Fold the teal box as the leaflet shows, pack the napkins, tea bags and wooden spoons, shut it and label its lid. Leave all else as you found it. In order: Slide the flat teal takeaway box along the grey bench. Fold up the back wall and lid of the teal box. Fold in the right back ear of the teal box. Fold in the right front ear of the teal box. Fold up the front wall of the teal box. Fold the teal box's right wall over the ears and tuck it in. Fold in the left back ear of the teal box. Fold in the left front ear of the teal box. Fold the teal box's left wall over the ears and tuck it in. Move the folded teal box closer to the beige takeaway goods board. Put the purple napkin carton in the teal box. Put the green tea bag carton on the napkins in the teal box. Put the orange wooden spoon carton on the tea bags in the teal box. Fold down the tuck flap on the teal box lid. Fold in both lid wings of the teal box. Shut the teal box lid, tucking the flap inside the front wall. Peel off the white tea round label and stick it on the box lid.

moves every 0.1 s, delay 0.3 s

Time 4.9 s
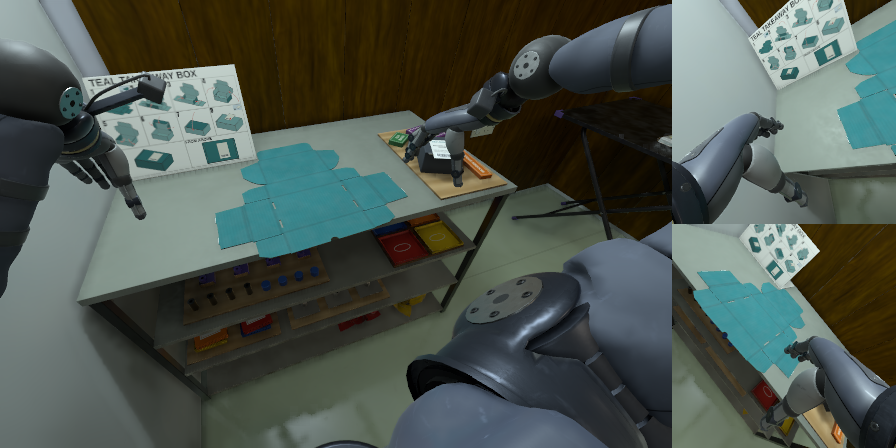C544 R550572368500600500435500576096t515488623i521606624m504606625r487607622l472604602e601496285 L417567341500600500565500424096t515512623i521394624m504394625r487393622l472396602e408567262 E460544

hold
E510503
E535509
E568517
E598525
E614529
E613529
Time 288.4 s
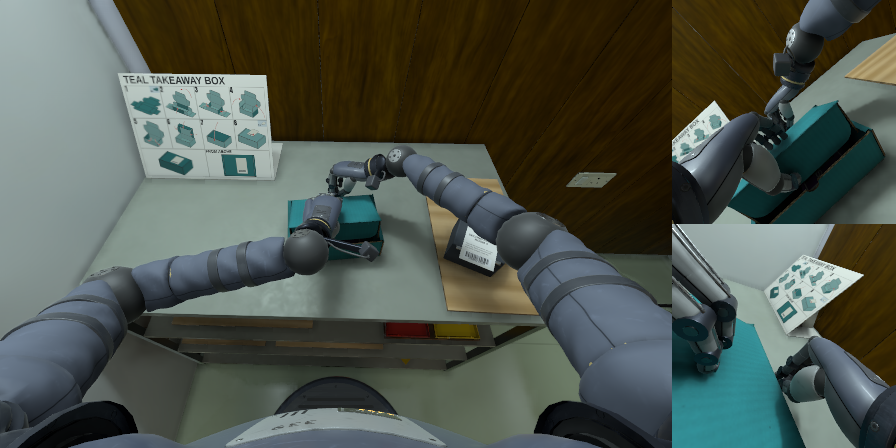C554 R500642381465593492420474555000t513541624i522549625m504550625r488551621l473553609e578588307 L501629347506593537485537408055t515488624i521418625m504419625r488422621l472420609e415603291 E500554

L499506500502500500500t500499500i500500501m500499500r500499500l500499500
L499504499499499501500t499500500i500498501m500498500r500498500l500499500e500499502
L500503498494499501500t499500500i500498500m500498500r500497500l500498500
L500502499489500502500t499502500i500496500m500496500r500496500l500497500
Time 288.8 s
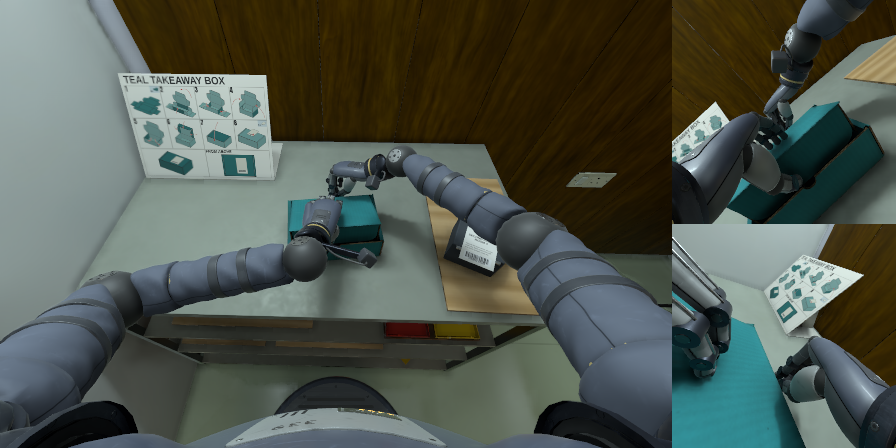C554 R500642381465593492420474555000t513541624i522549625m504550625r488551621l473553609e578588307 L501631347507592539485540410058t516491625i521417625m504418625r488420621l472419609e414604290 E500554

L499502498485500503500t499502500i500496500m500497500r500496500l500496500
L500502497484500503500t499504500i500495500m500494500r500492500l500492499
L500503497483500503500t500503499i500495499m500495500
R503495503501500500500 L500504497483501503500t500504499i499494499m500493500r500493500l501494498
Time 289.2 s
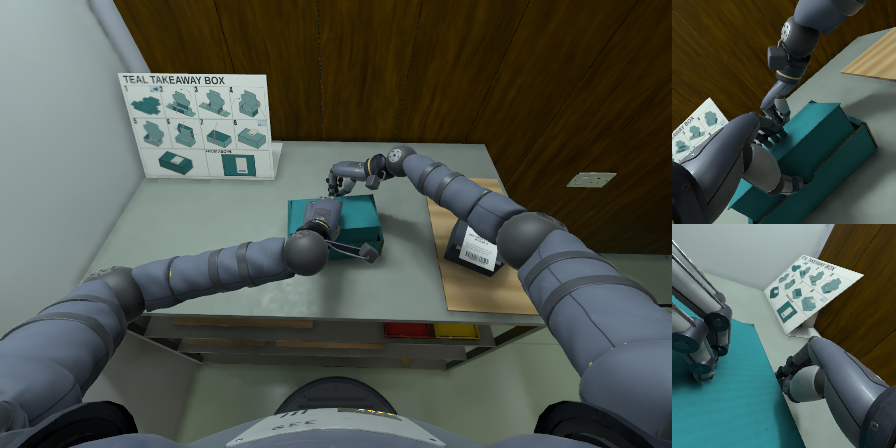C554 R500642381465593492420474555000t513541624i522549625m504550625r488551621l473553609e578588308 L500631345505595530485530406065t515494625i521413626m504414625r487417621l472416609e415603291 E500554

R508487507502502499500 L500505497485501503500i499495500e507493510
R517477510503504498500 L500506498487500502500t500504500i500495500m500494501r500496500l500496498e506493509
R527470509505506498500 L500506499488500502500i500499500e506496506
R537469502507508499500 L500506499491500502500i500502500
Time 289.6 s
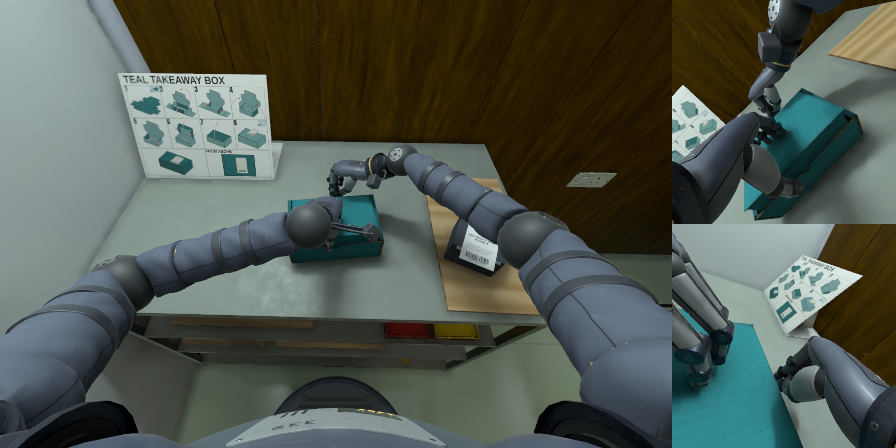C554 R501640381465593493420474555000t513541624i522549625m504550625r488551621l473553609e579588307 L500632343501600507484507402076t515498624i521406625m504406624r487409621l472408608e418600295 E500554

R543475491508510499500e554484480 L501507499495500501500
R545479485509511499500e556481474 L501507499497500501500m500499500
R545480482509510500500e552482469 L500507499497500501500t500497500i500503500r500503500l500503501
R544482480509510500500 L497501498497501500500t500489500i500511500m501510500r500511500l500511501
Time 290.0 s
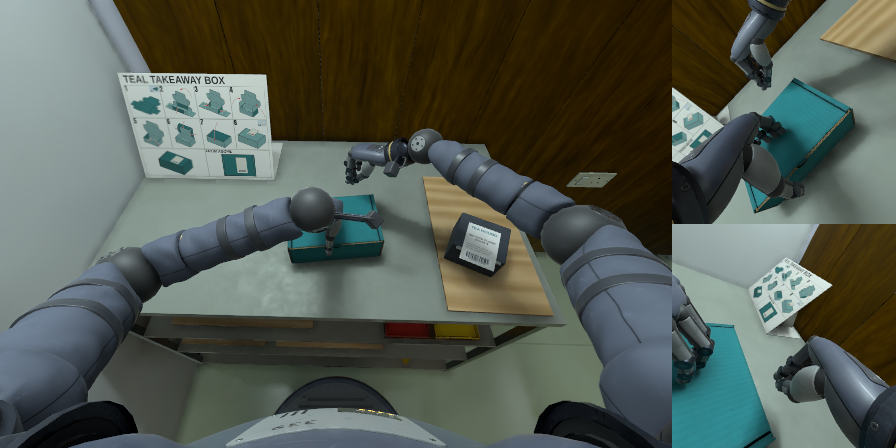C554 R515628384468594505426471560000t513541624i522549625m504550625r488551621l473553609e592581305 L500634342499600493484493402082t515501624i521405625m504403625r487406621l473408608e420598298 E500554

R543484480509511500500 L493492497498503500500t500487500i500513500m500513501r500513500l500512501
R536489477508512501500t501500499i501508502m500502500r499503501l499503500e533502459 L489483497500505500500t500487500i500513500m500513501r500513500l499509499
R527494474508512501500t500490500i502513502m500512501r499510501l499508501e523517457 L486477497502506499500t500489500i500512500m500512500r500512500l499509499
R521499472508513500500t500481500i502519501m500517501r500513500l499514501 L481478497502508499500t500490500i500512500m500512500r500511500l500504500
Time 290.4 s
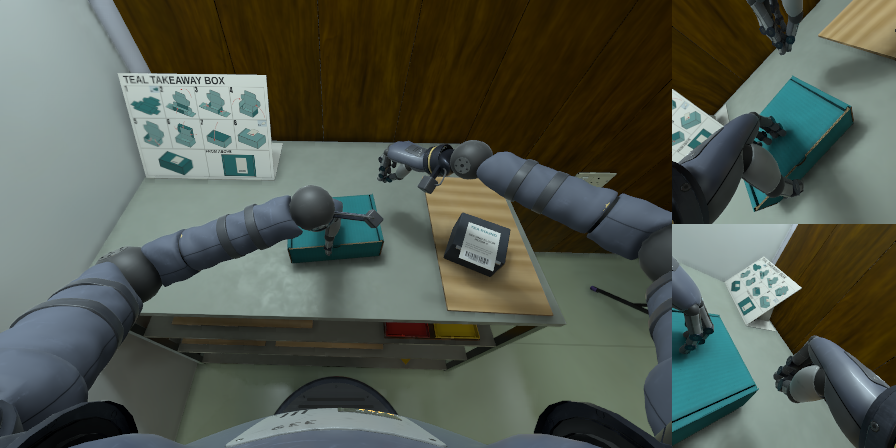C554 R535620376471593524436462567000t513541624i522549625m504550625r488551621l473553609e615574292 L499634341498600491483491402070t515495624i521413625m504407625r487413621l473416610e420598298 E500554

R517503470507515500500t500481501i500520501m501517500r500516500l500516500 L473482501503512499500t500491500i500505500m500512500r500505500l500505500
R514506469507517501500t501488500i499515499m501511499r500512500 L466488505503516498500t500498500i500504500m500505500r500504500
R513507469508517501500i499507498r500508500l501508499 L461493506503518497500t500497500m500505500
R513507468508517500500t501499500i499501498m500502500 L459495506504518497500t500499500i500501500m500501500
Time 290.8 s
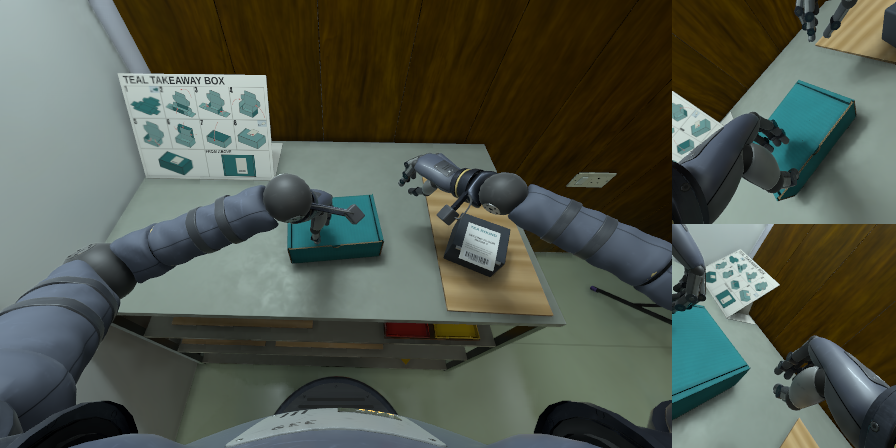C554 R547618365476588540450453573020t513528624i523563628m504564626r487562622l472564610e626579274 L492625340498600494472494404040t515481624i521428625m504424625r487428621l472425609e412594297 E500554

R513507468508517500500 L459495507504518497500t501490498i500505499m500503499
R513508469508517500500 L460494507504518497500t500499500i500501500m500501500
R513509470508517501500t501501500e484527456 L461495507504518498500t501492498i500504499m500503499
R512508470508518501500e481525456 L464495507504516498500t500503501i500498501m500501501
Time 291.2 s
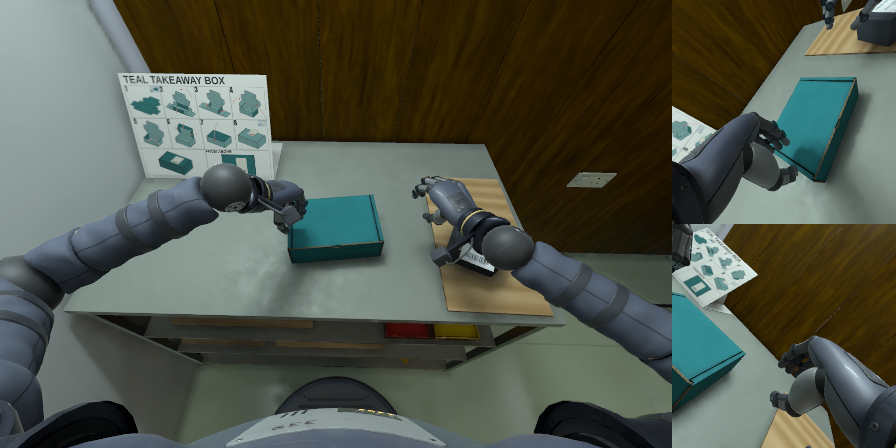C554 R553620351487582555470444577036t514521624i522572625m504572625r487572622l473574609e627592254 L475622343501600500447501415032t515477624i521430625m504429625r487430621l472428609e393587287 E500554

R512508469507518500500e476523454 L472496506503512498500
R512508469507517500500e472520453 L482497504502508498500t499504501
R513509469508517501500e470517454 L492499502
R513509469508517501500e469513456
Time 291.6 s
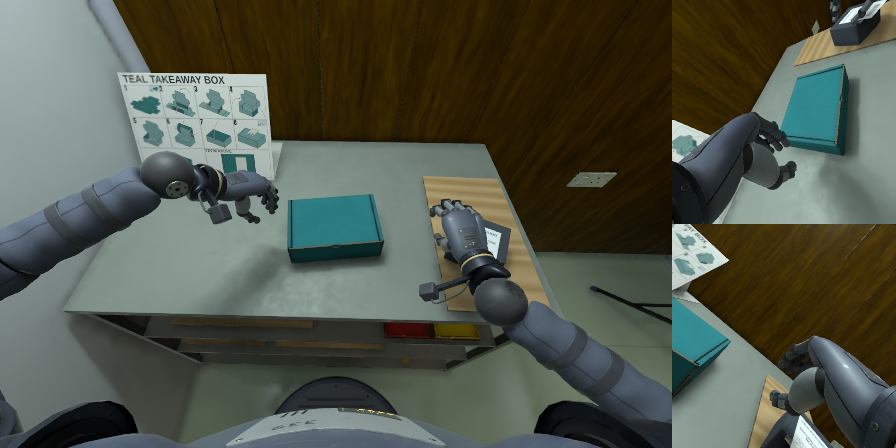C554 R559622338501575567491434574035t515521624i521572625m504572625r487573622l473575609e621603234 L459619346506600505428508431026t516473624i521432625m504431625r487430621l472428609e379578276 E500554

R513509469507517500500e470508460
R513508469507517500500e471504465
R512508469508517500500e474502469 L500501499
R511507472507515500500
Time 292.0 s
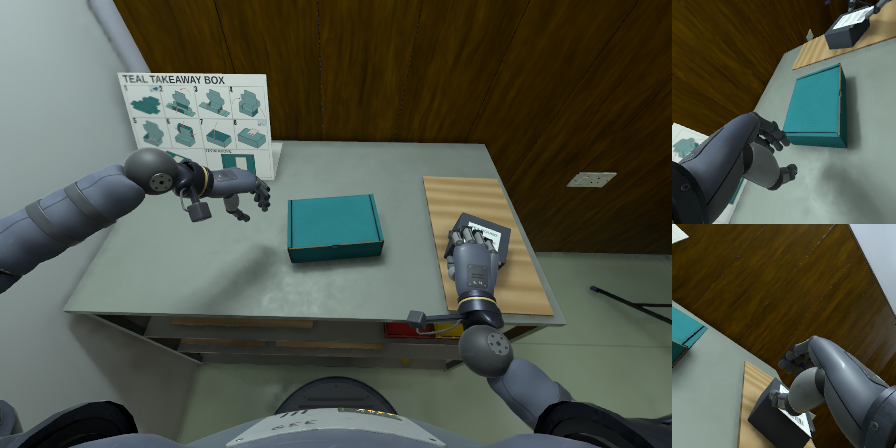C554 R566625325518567572510426566035t515522624i521572625m504572625r487573622l473575609e609609213 L456618347507600506425509435029t515475624i521431626m504431626r487430621l472428609e377576274 E500554

R508505479505511500500
R506503487503508500500
R503502494
hold
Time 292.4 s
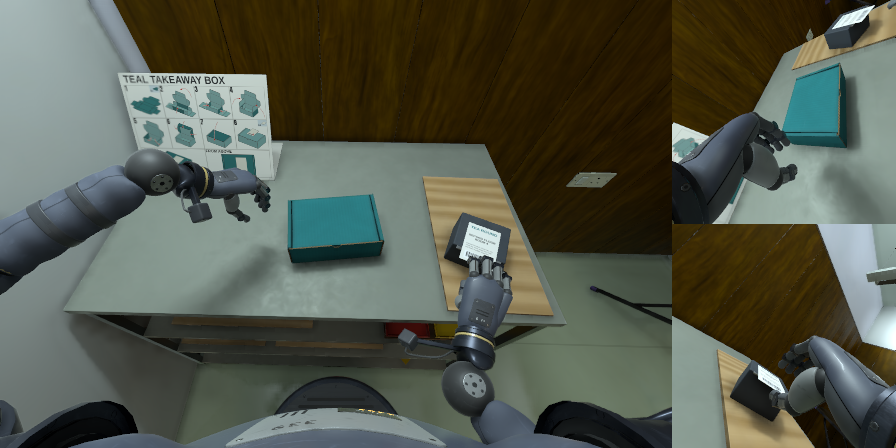C554 R572627312535559573524419554035t515522624i521572625m504572625r487573622l473575609e598610200 L456619347507600506425509435029t515475624i521431626m504431626r487430621l472428609e377576274 E500554

R500500500500500500500
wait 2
R505505508
R509511515500499500500
R513515521
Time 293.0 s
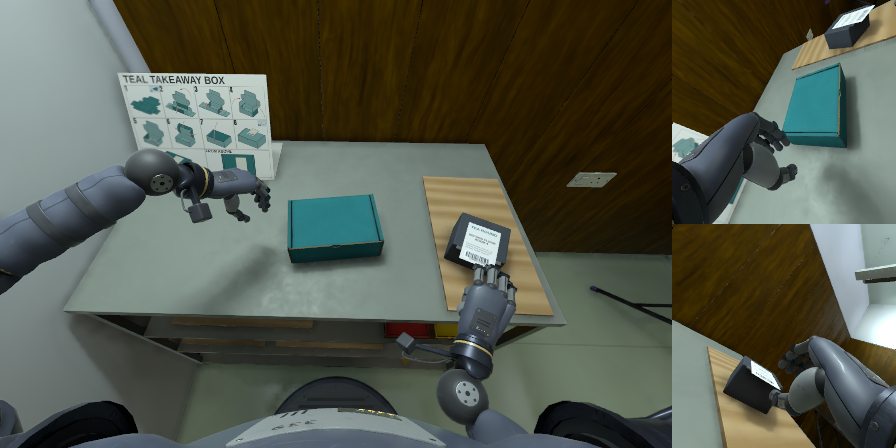C554 R573628309538558572527418551035t515522624i521572625m504572625r487573622l473575609e595610197 L456619347507600506425509435029t515475624i521431626m504431626r487430621l472428609e377576274 E500554

R514516523500499500500
R513511521500499500500
R510506517
R508502515
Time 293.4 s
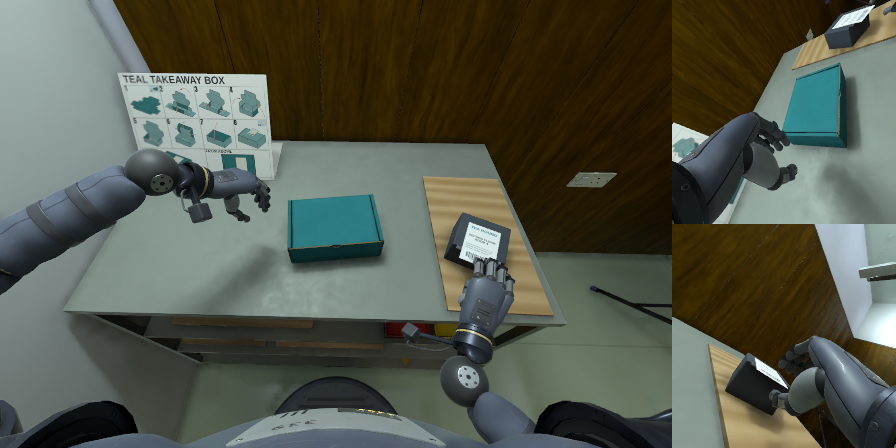C554 R577633316538557573526418551035t515522624i521572625m504572625r487573622l473575609e597612201 L456619347507600506425509435029t515475624i521431626m504431626r487430621l472428609e377576274 E500554

R506500513
R504499507
R501500502
R500500500
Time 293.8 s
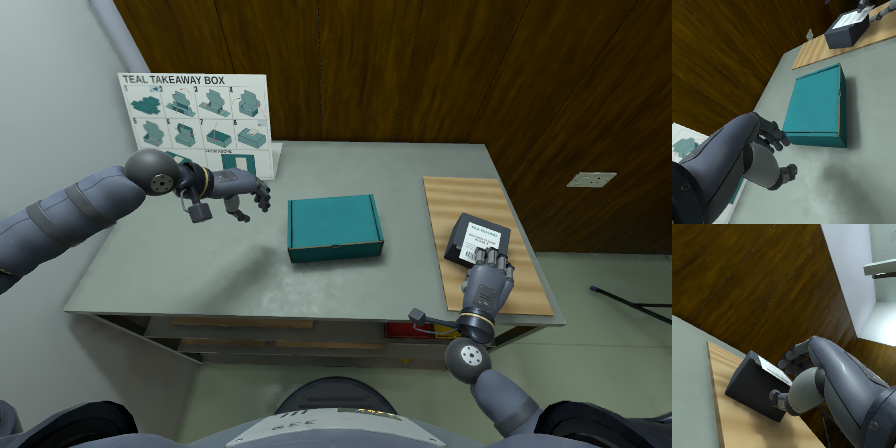C554 R581635324537557573526418551035t515522624i521572625m504572625r487573622l473575609e598614207 L456619347507600506425509435029t515475624i521431626m504431626r487430621l472428609e377576274 E500554

Rt500504500i500496500m500496500r500496500l500496500
Ri500495500m500495500r500495500l500495500
Rt500504500m500495500r500495500l500495500
Rt500504500i500495500m500495500r500495500l500495500
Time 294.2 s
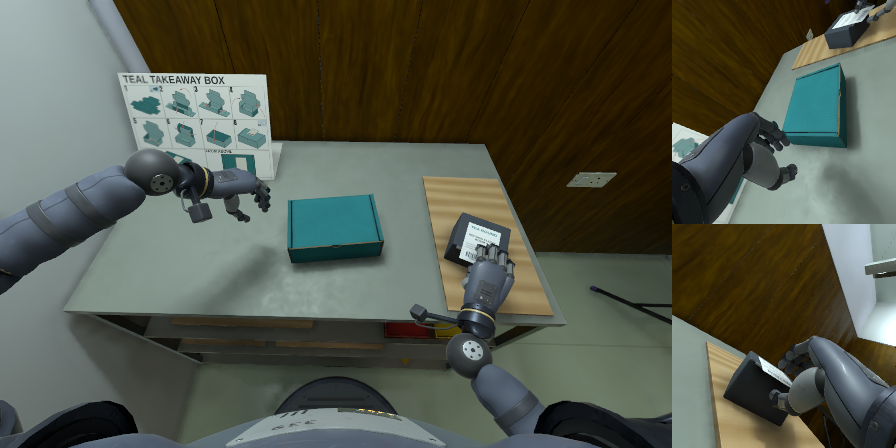C554 R582635325537557573526418551035t515522624i521572625m504572625r487572622l473574609e598615208 L456619347507600506425509435029t515475624i521431626m504431626r487430621l472428609e377576274 E500554

Ri500495500m500495500r500495500l500495500
Rt500503500i500495500m500495500r500495500l500495500
Rt500504500i500495500m500495500r500495500l500495500
Ri500495500m500495500r500495500l500495500
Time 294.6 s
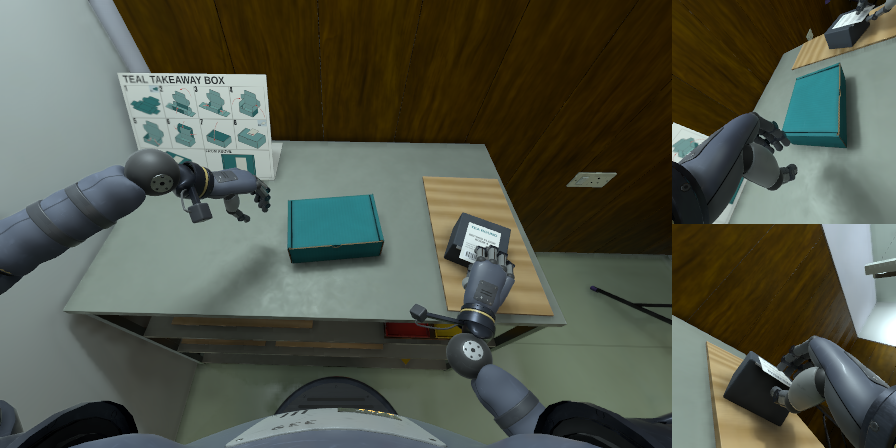C554 R582635325537558573526418551023t515527624i521566625m504565625r487566622l473568609e598614208 L456619347507600506425509435029t515475624i521431626m504431626r487430621l472428609e377576274 E500554

Rt499504500i500495500m500495500r500495500l500495500
Rt499504500i500495500m500495500r500495500l500495500
Rt500504500i500495500m500495500r500495500l500495500
Rt500504500i500494500m500497500r500494500l500495500
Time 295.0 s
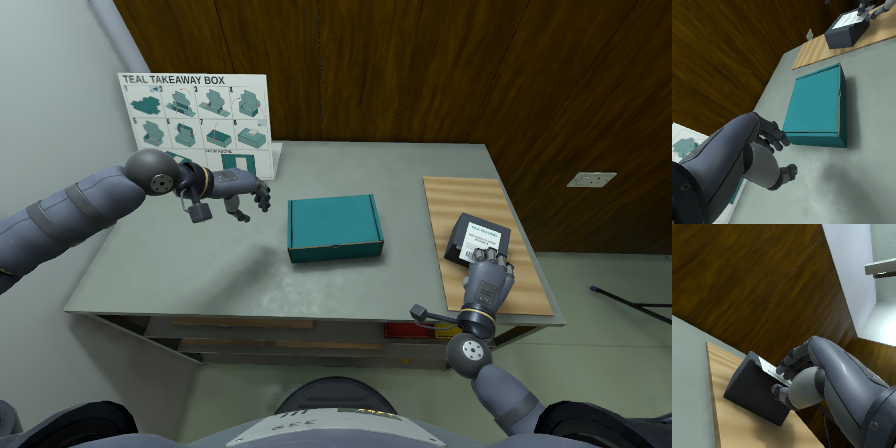C554 R582635325537558573526418551013t516531624i521559625m504559625r487559622l473561609e598614208 L456619347507600506425509435029t515475624i521431626m504431626r487430621l472428609e377576274 E500554

Rt500504500i500494499m500500499l500496500
Rt500505500i499499499
Rt500506500
Rt501507498i499494498m500497499r501498499l500496500
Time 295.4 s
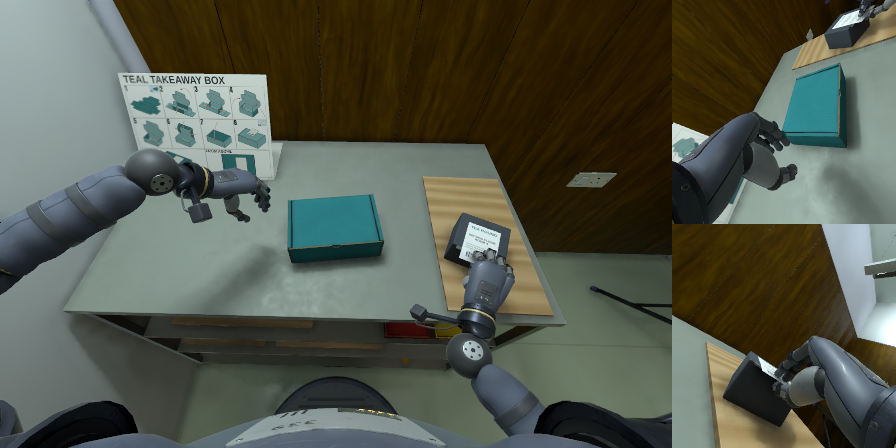C554 R582635325537557573526418551005t515535624i522554626m504555626r487553622l473555609e598614208 L456619347507600506425509435029t515475624i521431626m504431626r487430621l472428609e377576274 E500554

Rt501507497i500492498r501497499
Rt501507497i500491498m500496499l500496500
Ri499493498
Rt501508498i499494498
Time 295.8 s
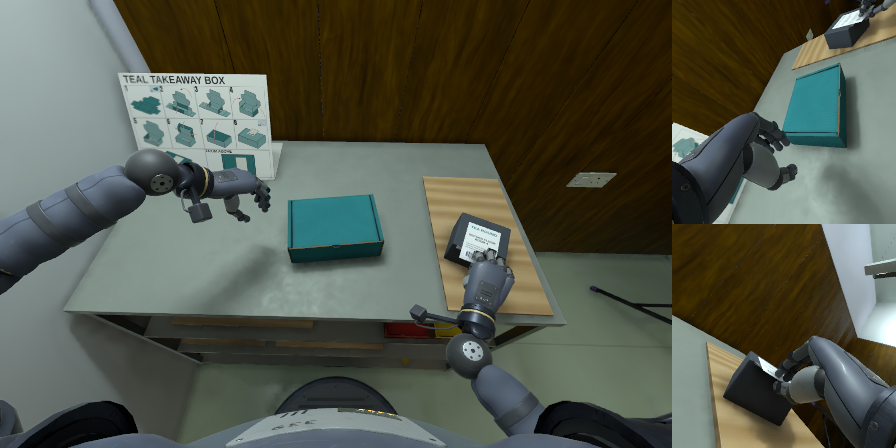C554 R582635325537557573526418551003t515537625i521554626m504555625r487552622l473552609e598614208 L456619347507600506425509435029t515475624i521431626m504431626r487430621l472428609e377576274 E500554

Rt501509497
Rt501510497i500493498m500497499r500498499
Rt501511497
Rt501512496i499492497m500496499
hold
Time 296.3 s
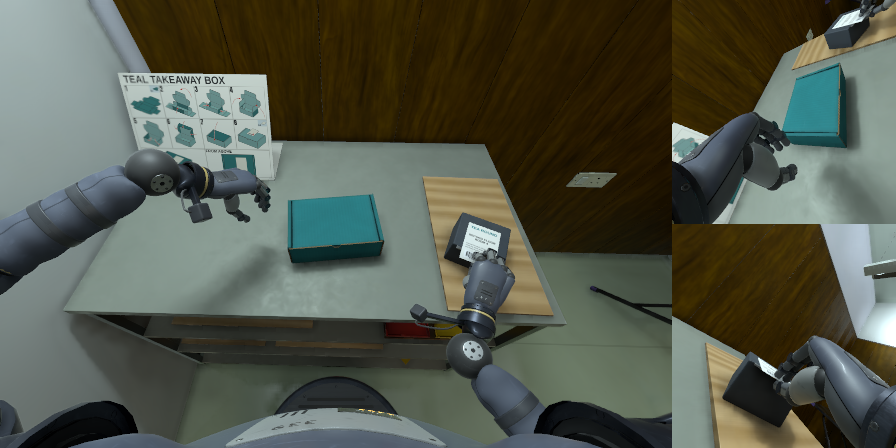C554 R582635325537557573526418551001t515537624i521553626m504554625r488551622l473549609e598614208 L456619347507600506425509435029t515475624i521431626m504431626r487430621l472428609e377576274 E500554

Rt501513495i499491496m500495498r500497499
R500501500t501514495i499490496
R500494500
R500485500t502514495i499489496m501495497r501496498e506496500
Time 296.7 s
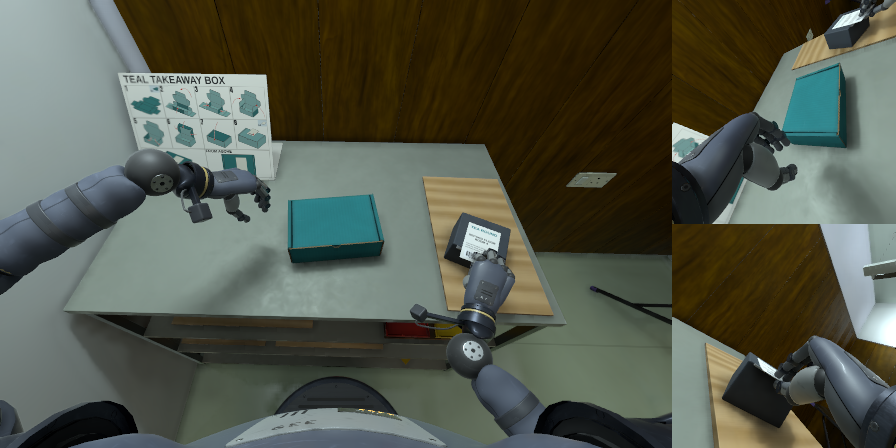C554 R582635325537557573526418551000t515538624i521553626m504554625r487551622l473549609e598614208 L456619347507600506425509435029t515475624i521431626m504431626r487430621l472428609e377576274 E500554

R499475499
R498468497
R498465497
R494467500500498500500
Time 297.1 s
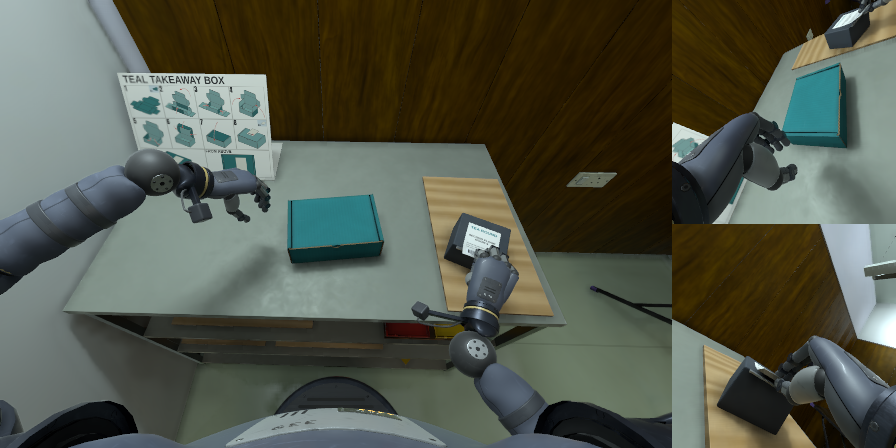C554 R582630325537557573526418551000t515541623i521551626m504552625r488549621l473549609e599614208 L456619347507600506425509435029t515475624i521431626m504431626r487430621l472428609e377576273 E500554

R483475506500496500500
R471484511500494500500t501512496i499490496m500495498r500501501e493512517
R460492515500492500500e489516522
R454497517501490500500e484517523
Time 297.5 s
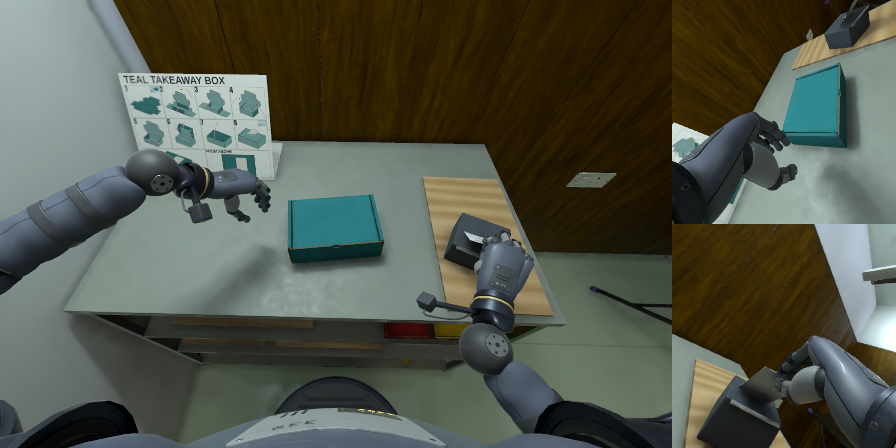C554 R580616325536558573525418552000t515541623i521551626m505553625r488547620l473549609e601613208 L456619347507600506425509435029t515475624i521431626m504431626r487430621l472428609e377576274 E500554

R453500518501489500500e482516523
R453501518500489500500e481515524
R453500518500489501500e481514525
R453500518500489501500e481512525
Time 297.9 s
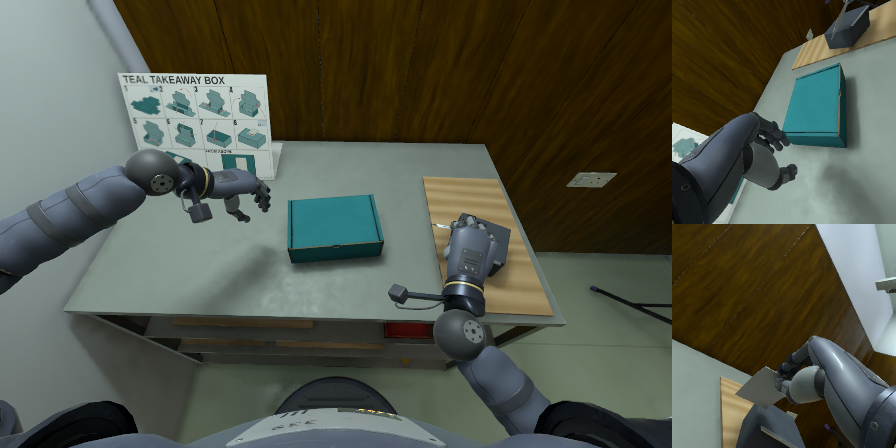C554 R561613332526557578518418554000t515541623i522551626m505553625r488548621l473549609e596619217 L456619347507600506425509435029t515475624i521431626m504431626r487430621l472428609e377576274 E500554

R453501517500489500500e480510526
R453501517500489500500e480508526
R454500518500489500500e480507527
R454500518500489500500e480505528
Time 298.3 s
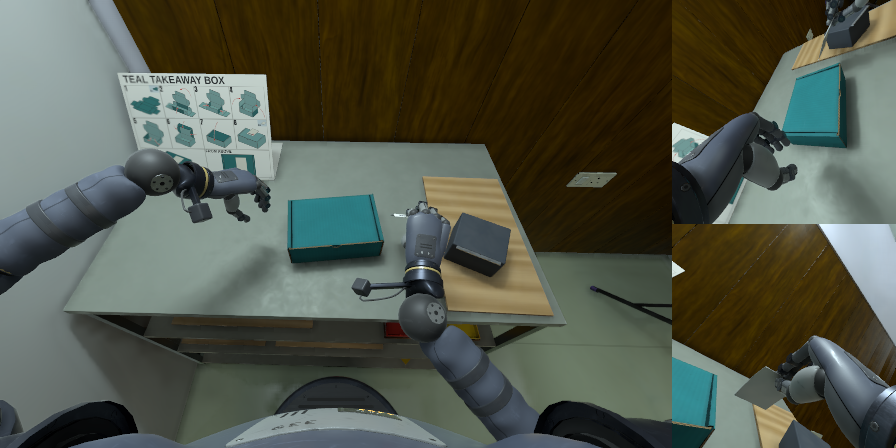C554 R540613340513557581509418557000t515541623i522551626m505553625r488548621l473549609e586625228 L456619347507600506425509435029t515475624i521431626m504431626r487430621l472428609e377576274 E500554

R455500517500490501500e480504527
R457500516500491501500t501511496m500494497r500499500e482502527
R466500513500492500500e491499526
R477500509500494500500e500496524
